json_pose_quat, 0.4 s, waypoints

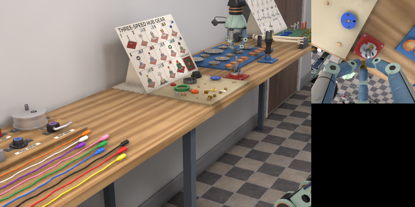R 469 -58 138, 0 1 -100, 18 -98 -1, 10, tips 0 -13 147, 12 6 146, -11 7 147. Base. Camera -612 1503 551, 67 -66 -33, -71 -70 -4
{"arm": {"position": [0.469, -0.058, 0.138], "rotation": [0.004, -0.996, -0.090, -0.002], "gripper": 0.010, "thumb": [0.000, -0.013, 0.147], "index": [0.012, 0.006, 0.146], "middle": [-0.011, 0.007, 0.147]}, "base": [0.000, 0.000, 0.000]}

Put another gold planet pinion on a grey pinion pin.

{"arm": {"position": [0.469, -0.061, 0.085], "rotation": [-0.002, -0.996, -0.090, 0.000], "gripper": 0.000, "thumb": [0.000, -0.004, 0.143], "index": [0.001, 0.000, 0.141], "middle": [0.001, 0.000, 0.140]}}
